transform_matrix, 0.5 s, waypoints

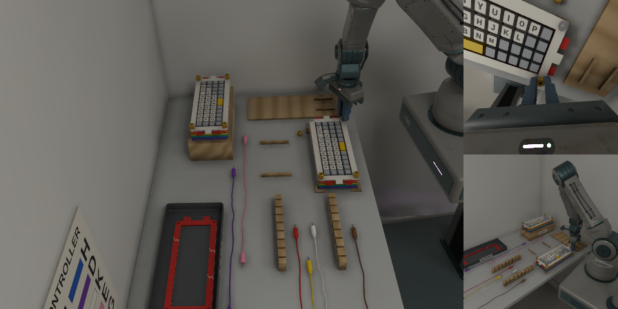R 321 -174 57, -1 0 -100, 29 -96 0, 13. Base. Camera 739 930 980, -4 -73 -68, -99 12 -7
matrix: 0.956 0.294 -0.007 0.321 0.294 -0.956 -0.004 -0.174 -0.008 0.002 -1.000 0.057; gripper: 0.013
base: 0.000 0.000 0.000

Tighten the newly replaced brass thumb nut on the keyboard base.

matrix: 0.720 -0.693 -0.003 0.321 -0.693 -0.720 -0.014 -0.175 0.007 0.013 -1.000 0.057; gripper: 0.000
